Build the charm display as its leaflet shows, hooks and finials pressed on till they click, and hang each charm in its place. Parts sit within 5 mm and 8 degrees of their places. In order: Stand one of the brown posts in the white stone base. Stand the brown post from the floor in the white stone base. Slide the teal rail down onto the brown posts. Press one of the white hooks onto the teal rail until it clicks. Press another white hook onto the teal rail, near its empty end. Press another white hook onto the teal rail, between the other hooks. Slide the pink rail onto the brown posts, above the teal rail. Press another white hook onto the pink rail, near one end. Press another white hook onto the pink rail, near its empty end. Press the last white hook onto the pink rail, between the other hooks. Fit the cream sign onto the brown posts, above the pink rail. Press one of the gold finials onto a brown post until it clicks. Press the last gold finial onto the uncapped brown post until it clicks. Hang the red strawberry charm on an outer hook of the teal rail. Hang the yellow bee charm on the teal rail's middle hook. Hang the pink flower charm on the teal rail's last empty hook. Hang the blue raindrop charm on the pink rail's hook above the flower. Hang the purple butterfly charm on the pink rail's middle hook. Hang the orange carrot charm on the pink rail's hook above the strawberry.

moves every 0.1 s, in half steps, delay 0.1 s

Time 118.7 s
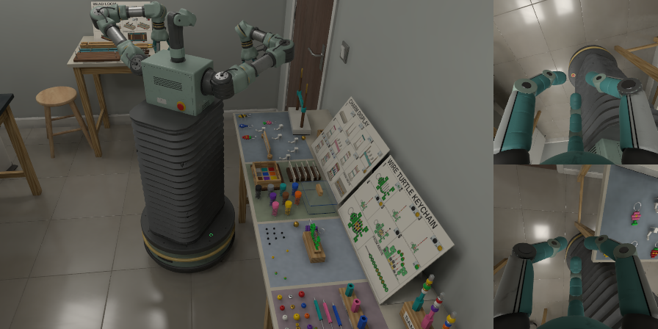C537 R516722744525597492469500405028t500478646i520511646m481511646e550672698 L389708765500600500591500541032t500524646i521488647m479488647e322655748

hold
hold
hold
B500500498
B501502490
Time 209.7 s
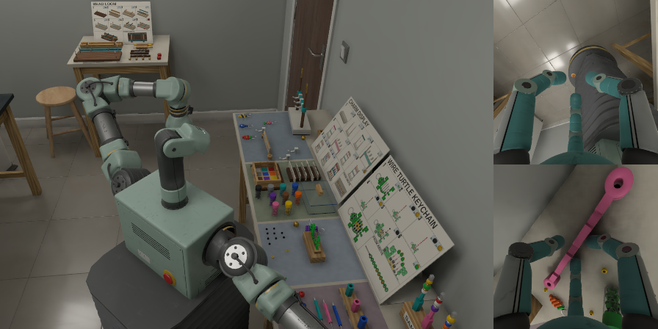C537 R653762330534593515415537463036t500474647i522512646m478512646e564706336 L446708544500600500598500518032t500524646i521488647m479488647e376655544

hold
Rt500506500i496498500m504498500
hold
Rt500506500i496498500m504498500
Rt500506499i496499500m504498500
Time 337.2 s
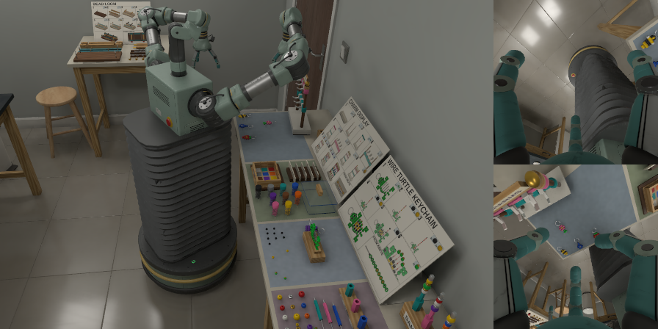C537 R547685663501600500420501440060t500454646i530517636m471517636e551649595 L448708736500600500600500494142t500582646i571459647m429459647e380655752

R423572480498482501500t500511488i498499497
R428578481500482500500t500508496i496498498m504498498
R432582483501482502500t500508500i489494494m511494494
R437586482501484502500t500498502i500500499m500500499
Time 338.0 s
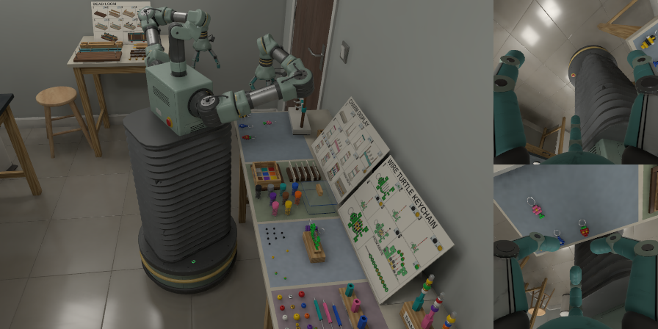C537 R524713658501600500433500426047t500468634i527516632m473516632e558668598 L448708736500600500600500494142t500582646i571459647m429459647e380655752

R450594487501484502500t500500499
R453596488501484502500
R456598488501488502500
R459598488500492500500
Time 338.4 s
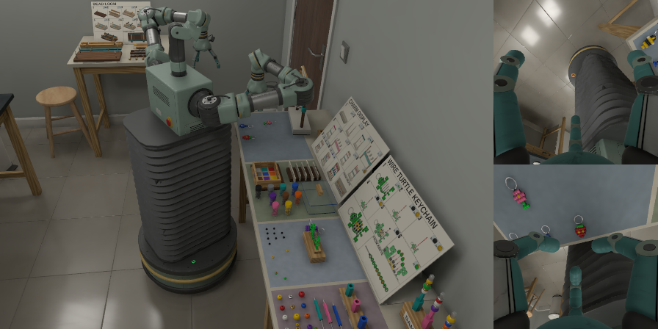C537 R517728656500600500439500421048t500468633i527516632m472516633e560676601 L448708736500600500600500494142t500582646i571459647m429459647e380655752

R462598489e500580527
R464598489
R470592490
R477580492
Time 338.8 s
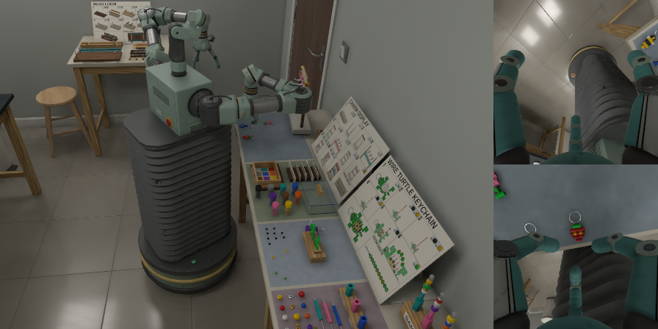C537 R510747654501600500442500418048t500468633i528516632m472516633e560692606 L448708736500600500600500494142t500582646i571459647m429459647e380655752

R485552494
hold
R498506497
hold
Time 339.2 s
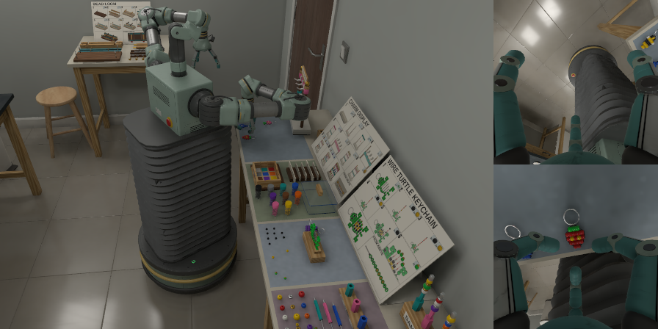C537 R507756654500600500442500418048t500468633i528516632m472516633e559697607 L448708736500600500600500494142t500582646i571459647m429459647e380655752

hold
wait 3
R502498499
hold
hold
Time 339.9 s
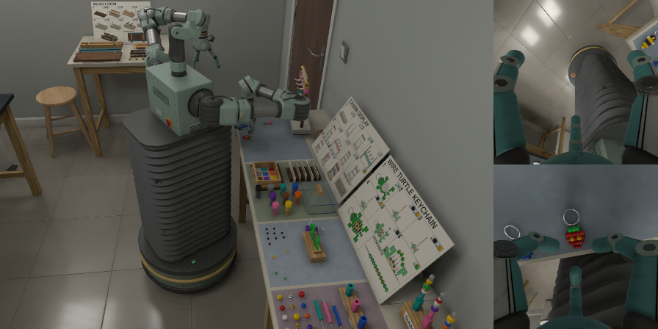C537 R508756654500600500442500418048t500468633i528516632m472516633e559698607 L448708736500600500600500494142t500582646i571459647m429459647e380655752

hold
R499514498
R499530496501500502500
R499542496
R499542496
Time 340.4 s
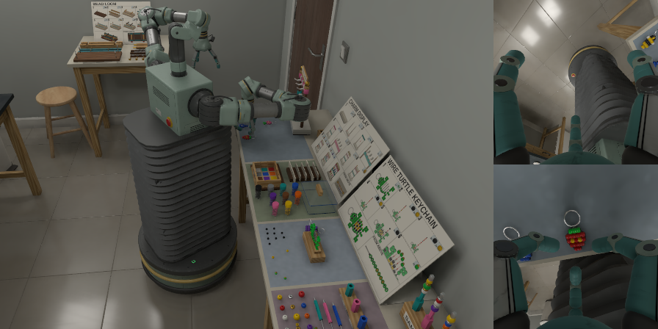C537 R508759654500600500442500418048t500468633i528516632m472516633e559701606 L448708736500600500600500494142t500582646i571459647m429459647e380655752

R499538498
R499532498
R499526498
R500518497
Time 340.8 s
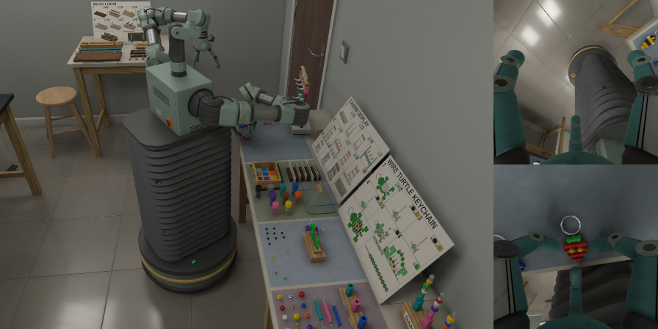C537 R508765654500600500442500418048t500468633i528516632m472516633e559705606 L448708736500600500600500494142t500582646i571459647m429459647e380655752

R500512497
hold
hold
Rt500504500i497498500m504498500
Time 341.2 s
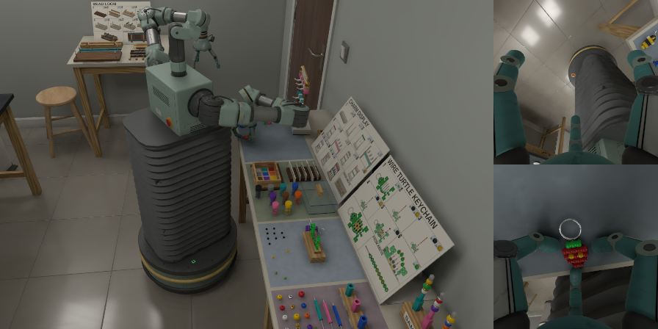C537 R508767654500600500442500418048t500468632i528516632m472516632e559706606 L448708736500600500600500494142t500582646i571459647m429459647e380655752

Ri496498500
hold
Rt500504501i496498501m504498501
Rt500506501
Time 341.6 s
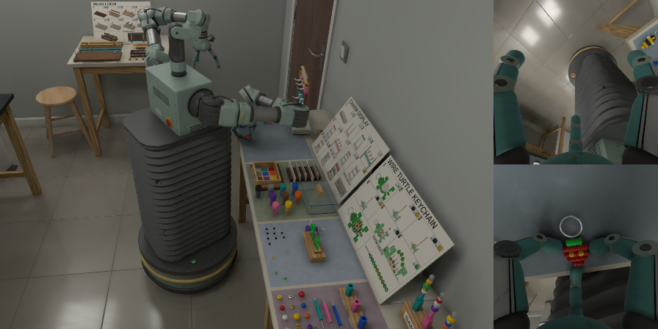C537 R508767654500600500442500418039t500472632i524514632m476514632e559706606 L448708736500600500600500494142t500582646i571459647m429459647e380655752

Rt500505500i496498500m504498500
Rt500500499i498499499m501499499
Rt500501498i495497497m504498497
R498500497
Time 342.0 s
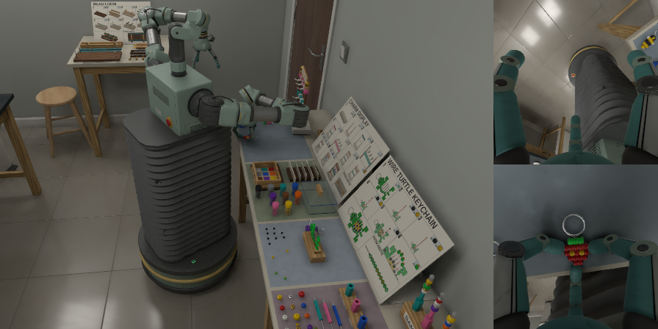C537 R508767654500600500442500418035t500474632i522513632m478513632e559706606 L448708736500600500600500494142t500582646i571459647m429459647e380655752

Rt500503499
Rm503498499
hold
hold
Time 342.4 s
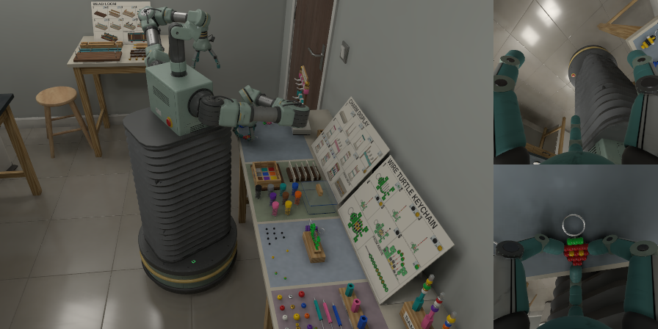C537 R508767654500600500442500418035t500474632i522513632m479512631e559706606 L448708736500600500600500494142t500582646i571459647m429459647e380655752

R500492497i496497499m503499500
R500482497t500502499i497497499m502500500
R500468497
R500456500
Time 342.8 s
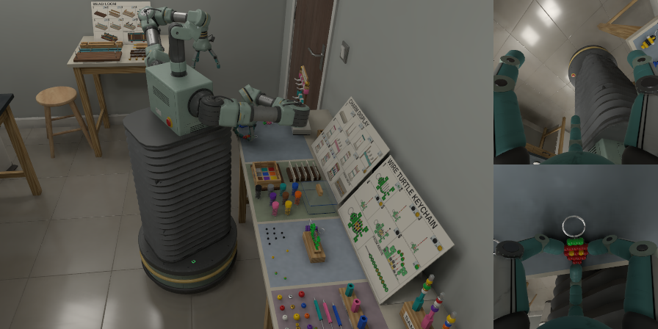C537 R508765654500600500442500418034t500474632i522513632m479512632e559704606 L448708736500600500600500494142t500582646i571459647m429459647e380655752

R502446509500500493500
R508438524501502484500
R520432550501502474500
R534426575499502466500i497496498
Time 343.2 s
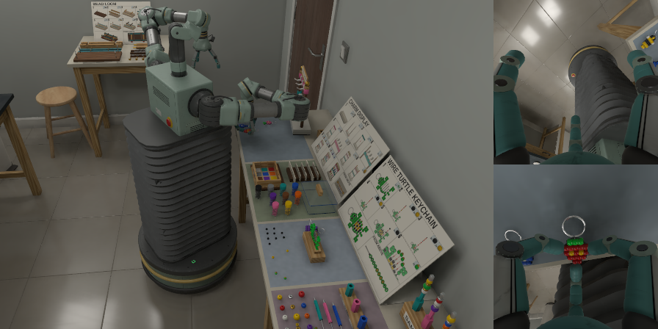C537 R509756657507600501442504419034t500474632i522513632m479512632e558696612 L448708736500600500600500494142t500582646i571459647m429459647e380655752

R542426593500502460500
R547430602500504457500
R552436606502504459500t500503499
R559442606502504459500m501499499
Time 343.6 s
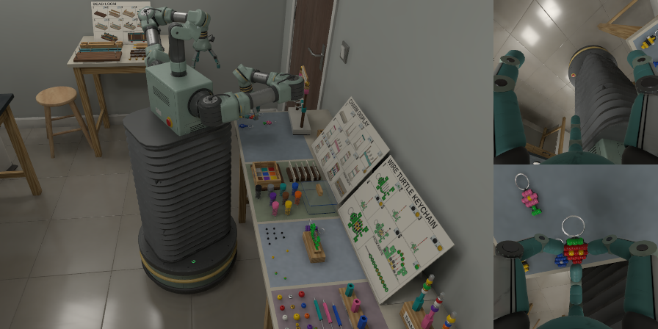C537 R517744674530596500443518420034t500474632i522513632m480512632e551679627 L448708736500600500600500494142t500582646i571459647m429459647e380655752

R568450604502502459500m502498499
R576458601503502458500
R585470596503502458500
R596482588503502458500i496496497
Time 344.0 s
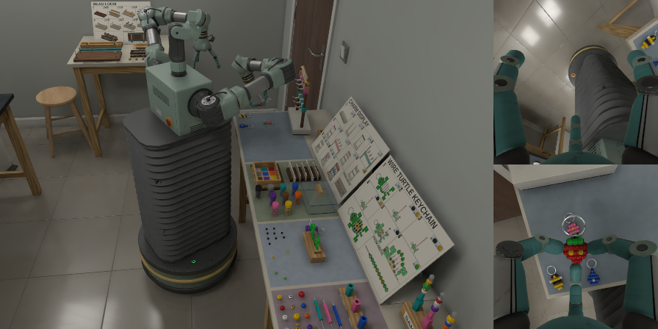C537 R530737692551586500447532421034t500474633i522513632m480512632e542668638 L448708736500600500600500494142t500582646i571459647m429459647e380655752

R607502572503502458500
R612520553503502458500e473512538
R606534531504500465500t500504498m501500500e488524524
R588536514502500473500
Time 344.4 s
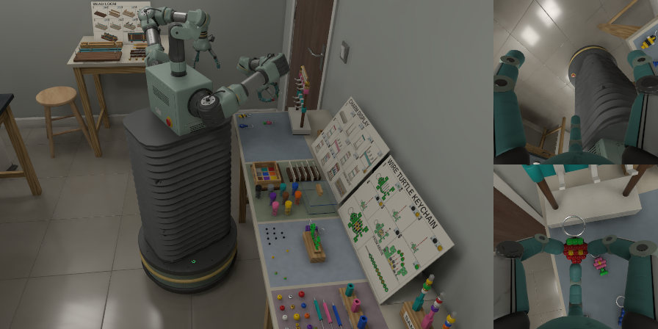C537 R548739704570572500455544422034t500474632i522513632m480512632e536668645 L448708736500600500600500494142t500582646i571459647m429459647e380655752

R557528502
hold
hold
hold
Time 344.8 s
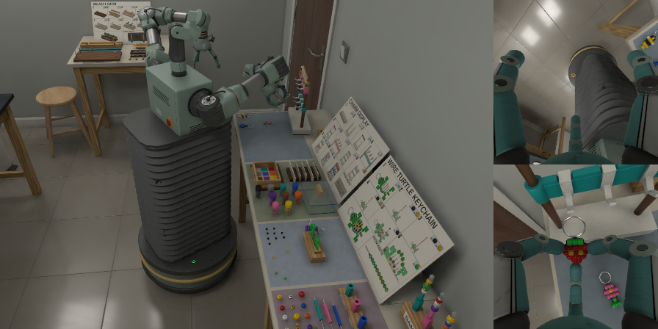C537 R556742704574567501458547423034t500474632i522513632m480512632e537671645 L448708736500600500600500494142t500582646i571459647m429459647e380655752

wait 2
R500498497
R500500497
R506506501502500499500
R511512502
